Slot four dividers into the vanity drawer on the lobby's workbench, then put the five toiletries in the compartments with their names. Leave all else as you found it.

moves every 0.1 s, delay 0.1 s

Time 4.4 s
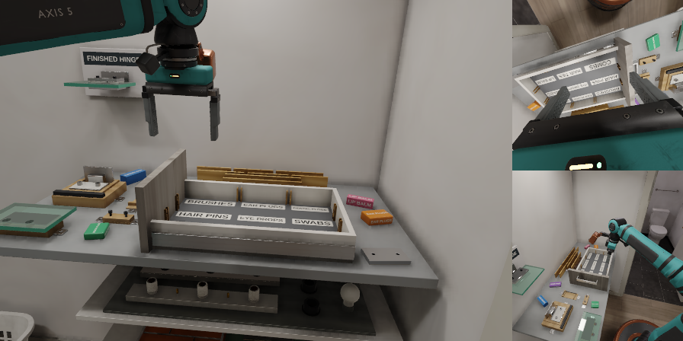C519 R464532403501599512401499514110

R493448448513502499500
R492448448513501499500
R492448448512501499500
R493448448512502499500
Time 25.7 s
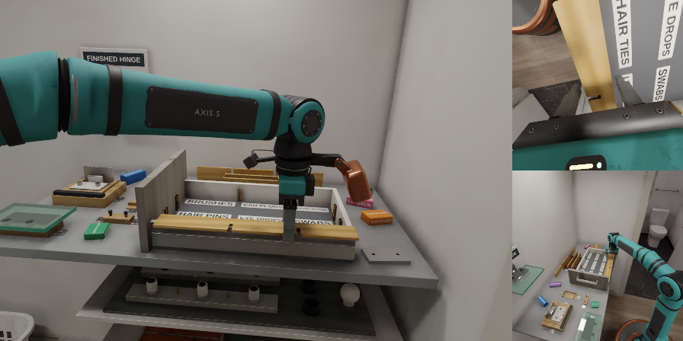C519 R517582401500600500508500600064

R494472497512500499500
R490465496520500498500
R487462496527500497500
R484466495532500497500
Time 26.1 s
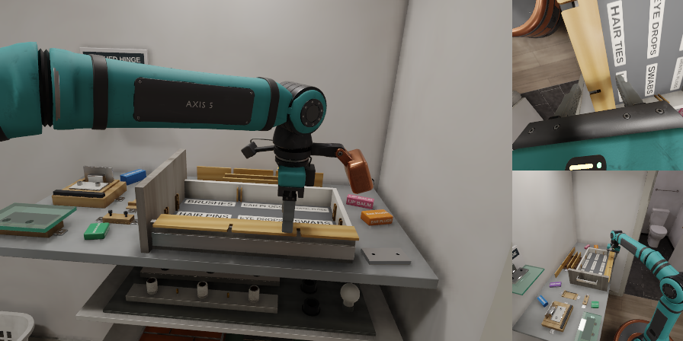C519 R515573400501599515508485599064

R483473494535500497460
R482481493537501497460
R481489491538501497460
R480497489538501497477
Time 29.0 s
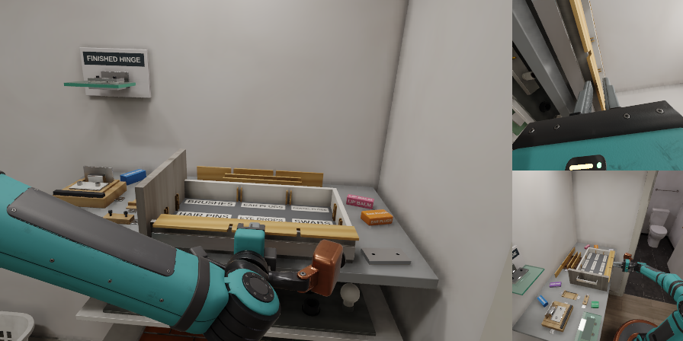C519 R499579396508507599501400507020

R500500512
R500499509
R499499506
R499499503
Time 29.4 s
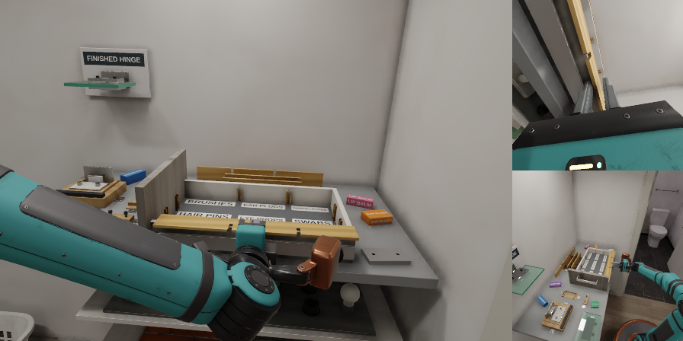C519 R500580400508507599501400507020

hold
hold
R499498499500500500480
hold
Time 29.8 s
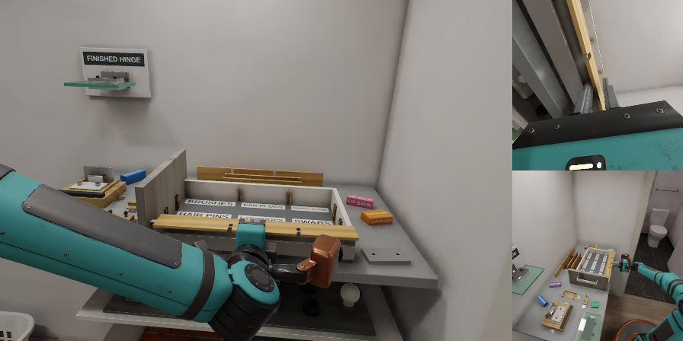C519 R500580401508507599501400507016

hold
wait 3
R499495500
R499490500
R499482500
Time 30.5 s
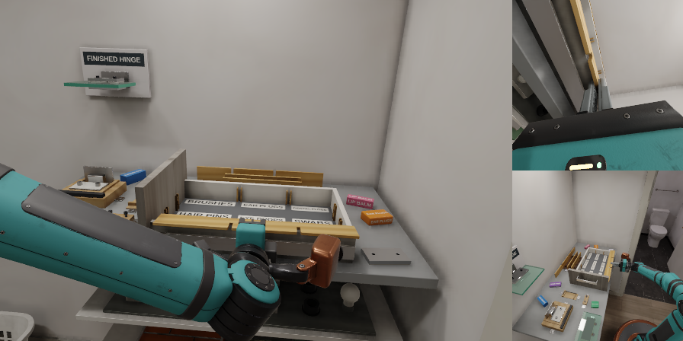C519 R500580401508507599501400507005

R500474500499500500500
R503468502494500500500
R506465506489500501500
R510469511481500501500
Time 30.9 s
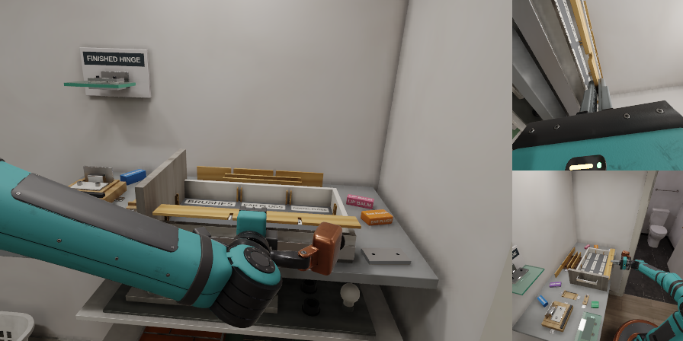C519 R500573401508509599501400509005

R513473516473500502500
R513480518467500502500
R512484519463501502500
R508489518462501502500
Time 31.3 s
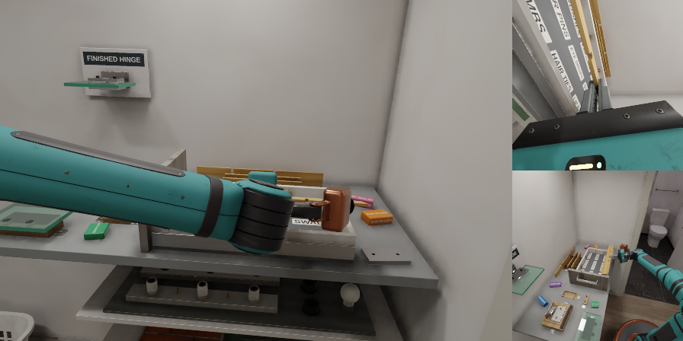C519 R505564407506540591504408540005

R503493517461501502500
R498498516461501502500
R494500516461500502500
R490503517460500502500
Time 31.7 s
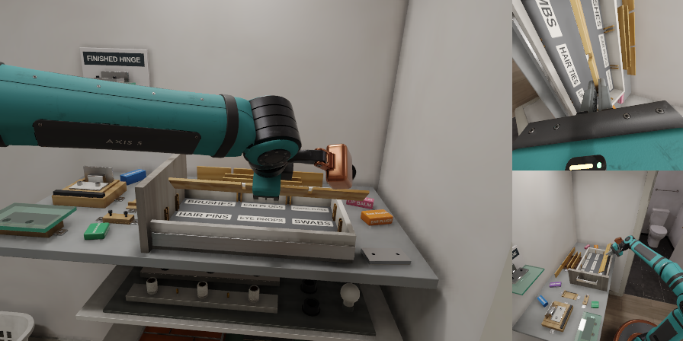C519 R506562412505571570506430571005

R488506518460500503500
R486510519461500503500
R486512519464500502500
R487515517470500502500
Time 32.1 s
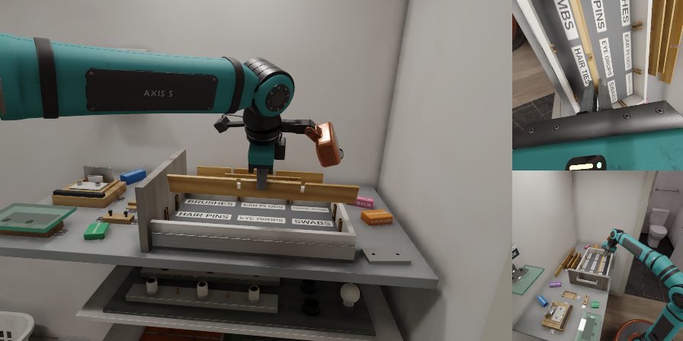C519 R502564418503595532508468594005

R489516514477500502500
R492514509485500502500
R495510505492500501500
R497505501
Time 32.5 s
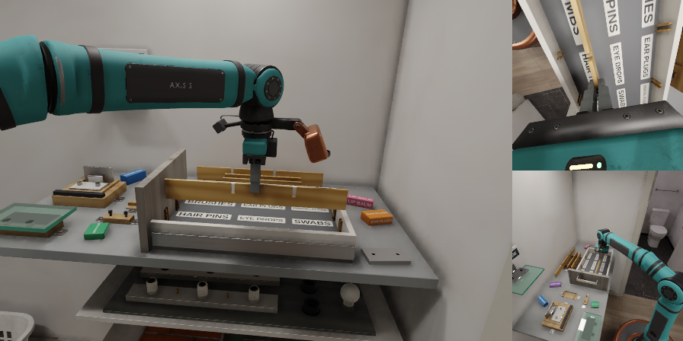C519 R499570424500600502508498600005

R498502499
hold
hold
hold
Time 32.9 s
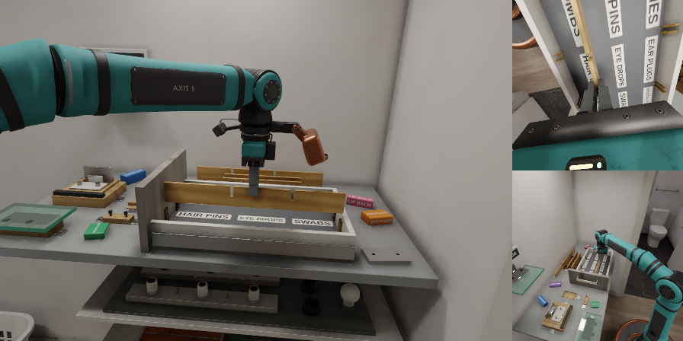C519 R499571424500600500508500600005

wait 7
R497498499
R497500499
R497502499
R498504499
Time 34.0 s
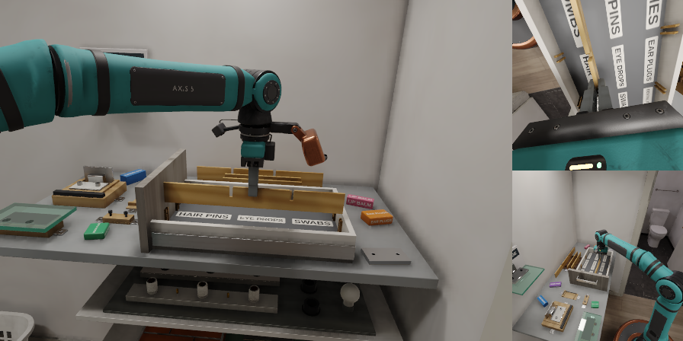C519 R498572424500600500508500600005

R499505499
R499506500
R499506500
R499506499
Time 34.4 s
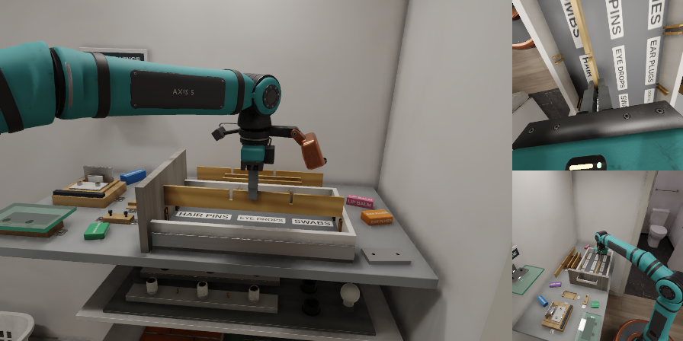C519 R498574424500600500508500600005

R499507499
R498506499
R499506499
R499506499
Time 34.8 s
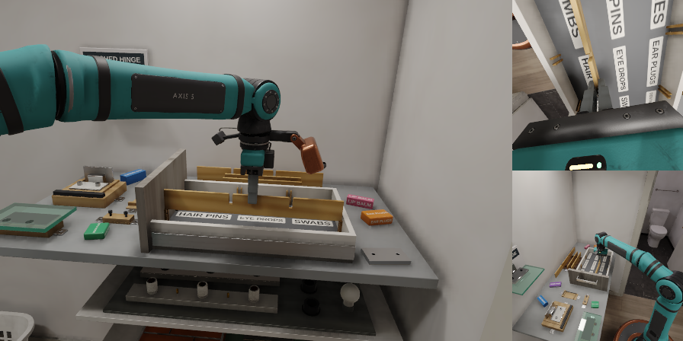C519 R498576424500600500508500600005

R499506499
R499506499
R499506499
R498506499
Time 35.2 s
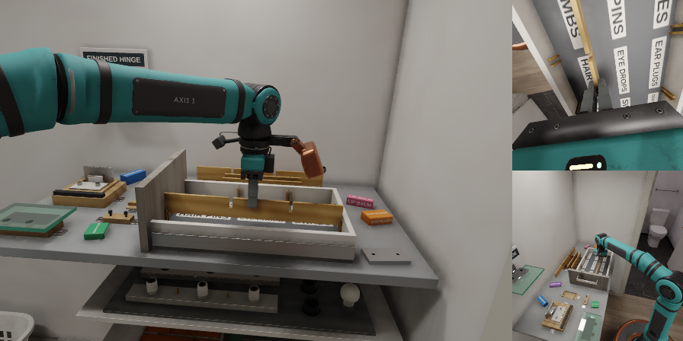C519 R498579424500600500508500600005

R499506499
R499506499
R499507500
R498506499
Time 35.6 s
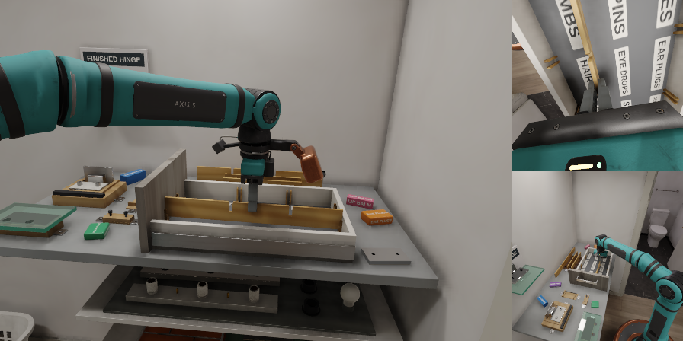C519 R498582424500600500508500600005

R499506499
R499507499
R499506499
R498506500
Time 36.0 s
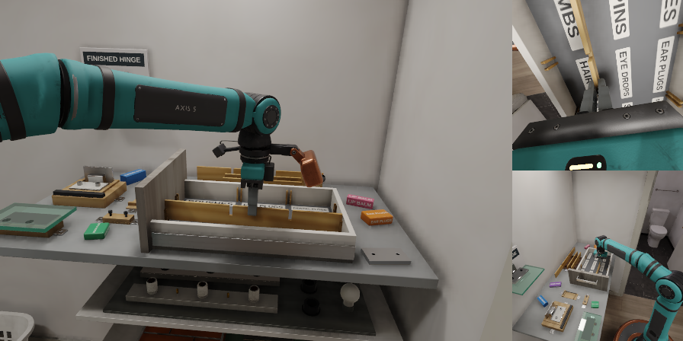C519 R498585424500600500508500600005

R498505499
R499505499
R499498499
hold
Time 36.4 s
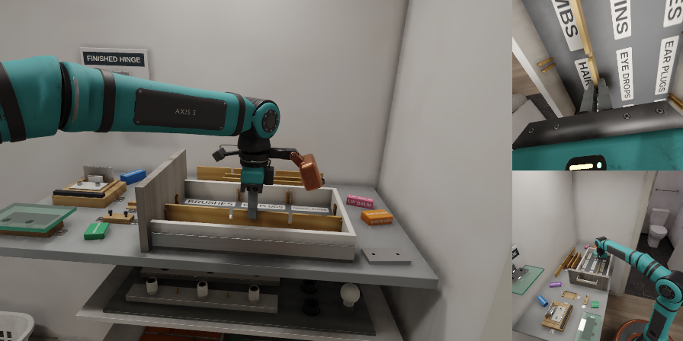C519 R498586424501600500508500600005

R499494500
hold
hold
hold
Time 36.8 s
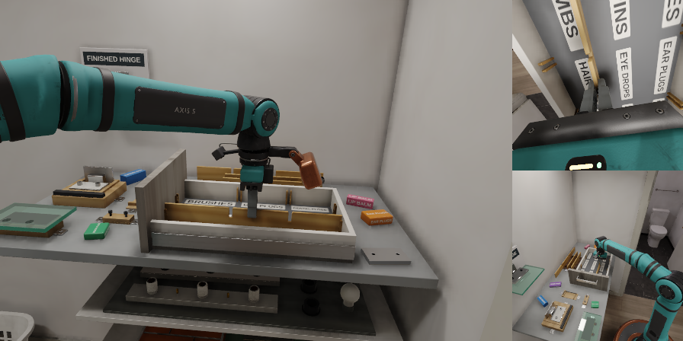C519 R498585424500600500508500600005

hold
R499497499
R499494499
R499491499
R499487499
R498484499
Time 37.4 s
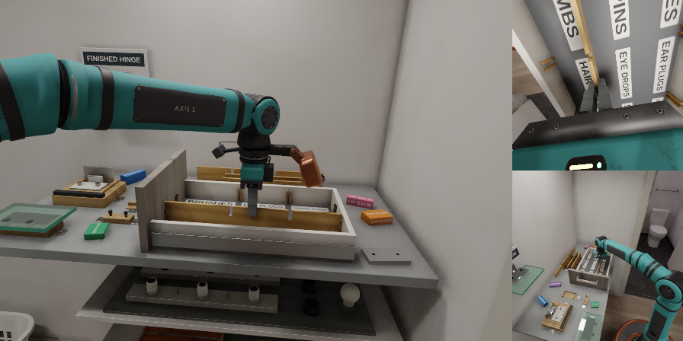C519 R498584424500600500508500600005

R498481499
R498480499
R499480499
R499480499
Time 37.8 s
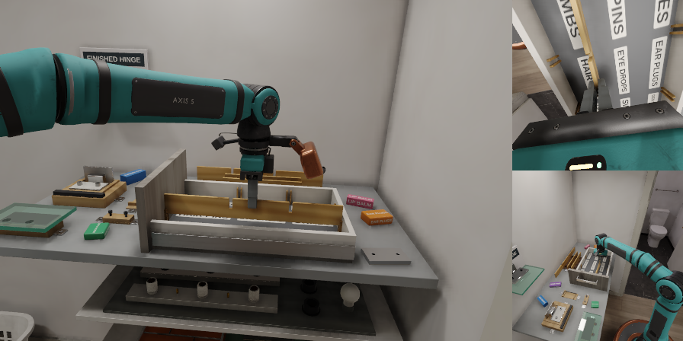C519 R498578424500600500508500600005

R499481499
R499483499
R499486499
R499490500
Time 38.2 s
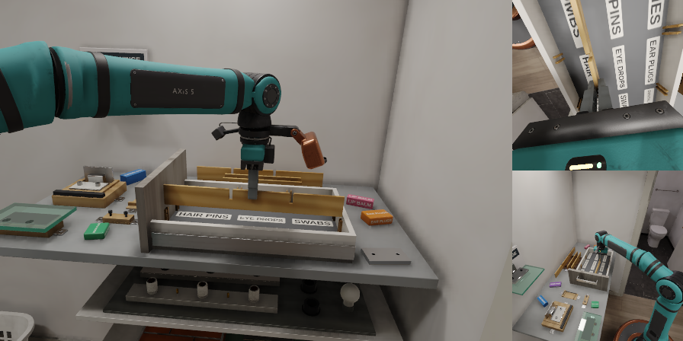C519 R498572424500600500508500600005

hold
hold
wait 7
R498499498
R498501498
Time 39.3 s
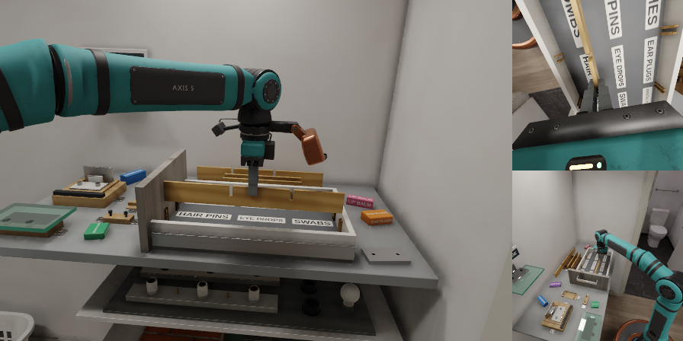C519 R498571424500600500508500600005

R498503498
R498505498
R498507499
R498507499
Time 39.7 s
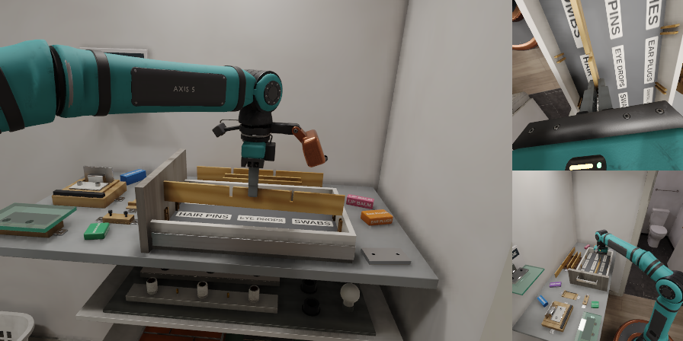C519 R498572424499600501509499600005

R498496499
hold
hold
R498496499500500502500
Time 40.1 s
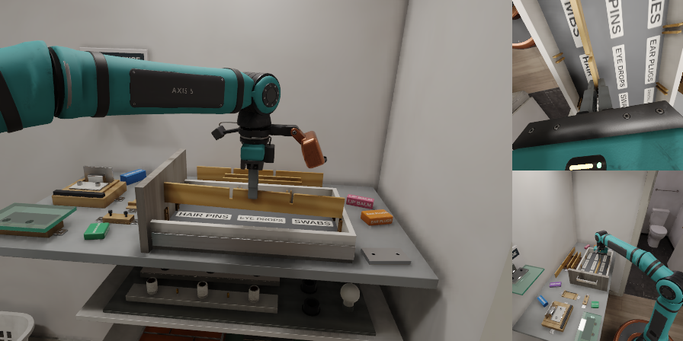C519 R498573424501600500509500600005

hold
hold
R498498499500499501500
hold
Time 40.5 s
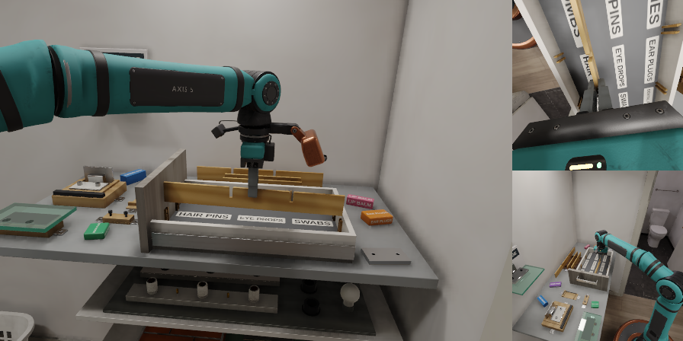C519 R498572424501600500509500600005

R498497499
hold
R498496499
R498496499
hold
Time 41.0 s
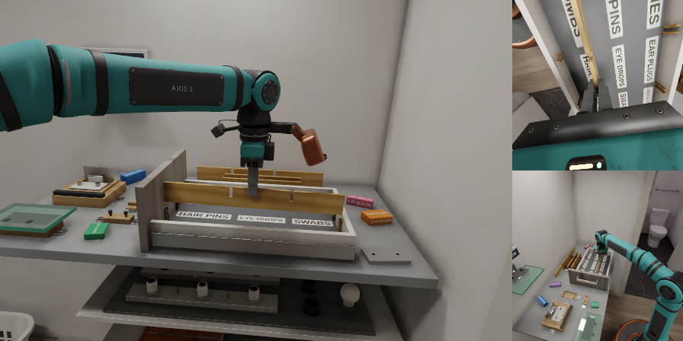C519 R498572424501600500508500600005

R498497499500500501500
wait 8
R498499500500500502500
R497501500
R497503500
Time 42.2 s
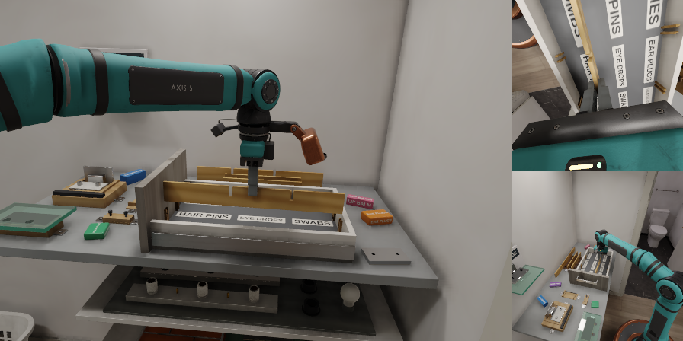C519 R498571424501600500508500600005

R497504499
R497506499
R498497499
hold
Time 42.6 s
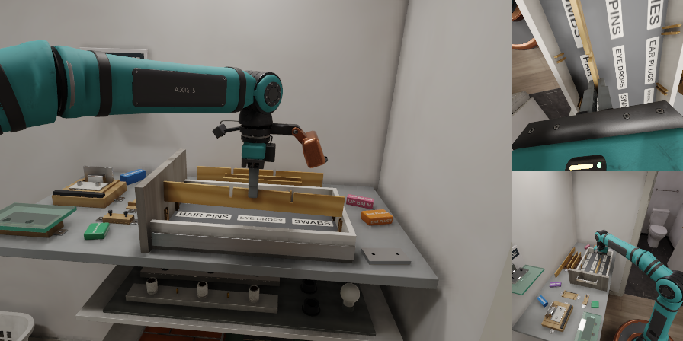C519 R498573424499600500508500600005

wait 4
R497498499
hold
hold
R497497500
hold
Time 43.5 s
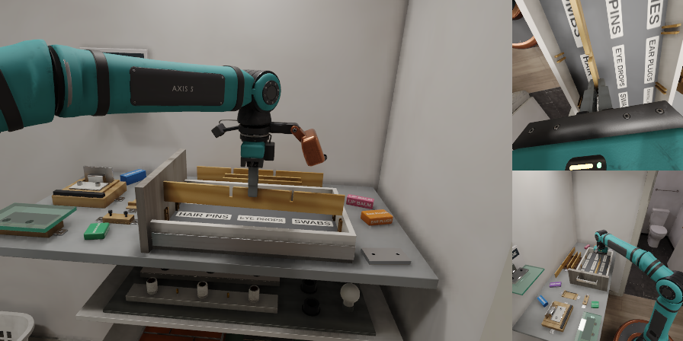C519 R498572424500600500508500600005

hold
R497497499
hold
hold
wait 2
